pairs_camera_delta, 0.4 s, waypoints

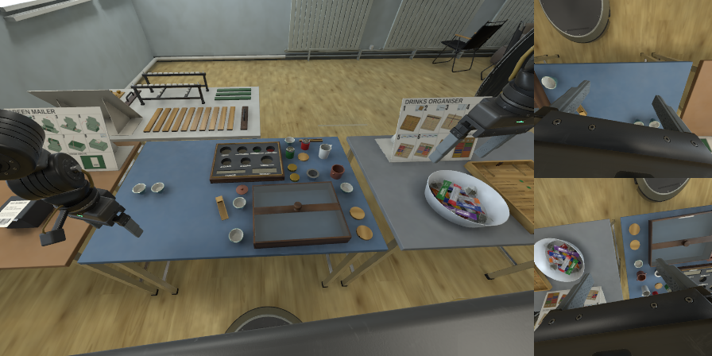R 440 -55 437, -2 60 80, -99 11 -10, 110. L -396 131 507, 0 65 76, -98 -15 13, 110. Base. Camera 694, 0 -65 -76

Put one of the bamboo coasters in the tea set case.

R: position x=+65 y=+60 z=+8 rotation rx=+2.5 ry=-7.4 rz=-3.9 | L: position x=+0 y=+0 z=+0
